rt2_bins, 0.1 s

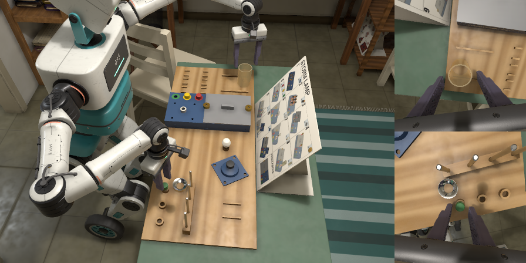R 364 -295 70, 0 1 -100, -29 -96 -1, 37. L 571 297 122, 0 0 -100, -93 -36 0, 75. Base. Camera 604 -866 1049, -13 63 -77, 98 19 -2

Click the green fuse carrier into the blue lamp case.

0 128 128 128 128 128 128 181 128 128 128 128 128 128 107 128 128 128
